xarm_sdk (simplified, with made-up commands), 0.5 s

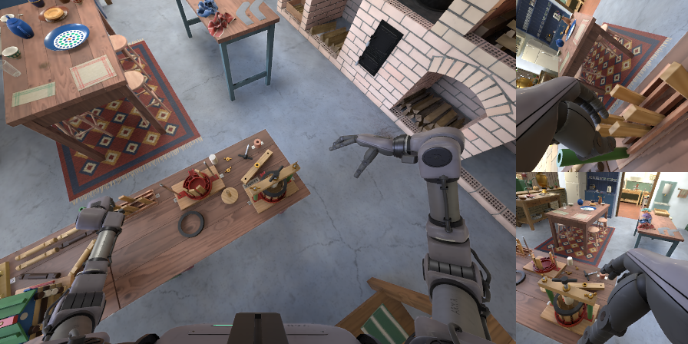R 461 -291 459, -26 42 -87, 86 52 0, 96, tips 15 -12 123, 26 105 124, 5 106 125, -16 106 122, -40 102 103. L 345 703 141, -18 28 -94, -87 -49 2, 29, tips 15 -25 125, 22 -69 125, 5 -69 126, -11 -40 66, -27 -37 59. Base. Head 0 69. Camera 216 0 981, 36 0 -93, 0 -100 0
right.set_servo_cartesian([460.8, -291.4, 458.6, -179.8, -29.3, 120.9])
right.set_gripper_position(850)
right.move_thumb(15.1, -12.1, 123.1)
right.move_index(25.9, 105.4, 124.4)
right.move_middle(5.0, 106.3, 125.3)
right.move_ring(-16.1, 106.2, 121.7)
right.move_little(-39.7, 102.0, 103.2)
left.set_servo_cartesian([345.4, 703.2, 141.3, 178.5, 19.5, -61.0])
left.set_gripper_position(259)
left.move_thumb(15.1, -24.7, 124.5)
left.move_index(22.4, -68.7, 125.2)
left.move_middle(5.0, -69.1, 125.8)
left.move_ring(-11.3, -39.8, 65.8)
left.move_little(-27.0, -37.3, 59.3)
base.move(0.0, 0.0, 0.0)
head.move(0.1, 68.7)

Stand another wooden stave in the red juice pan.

right.set_servo_cartesian([460.9, -291.4, 458.5, -179.8, -29.3, 120.9])
right.move_thumb(15.0, -12.0, 123.1)
left.set_servo_cartesian([346.0, 703.6, 126.2, 179.5, 19.0, -60.7])
left.set_gripper_position(163)
left.move_thumb(15.1, -30.7, 124.5)
left.move_index(22.4, -64.6, 125.1)
left.move_middle(5.0, -63.1, 125.8)
left.move_ring(-11.5, -39.8, 65.9)
left.move_little(-27.3, -37.3, 59.4)
base.move(0.1, 0.1, 0.0)
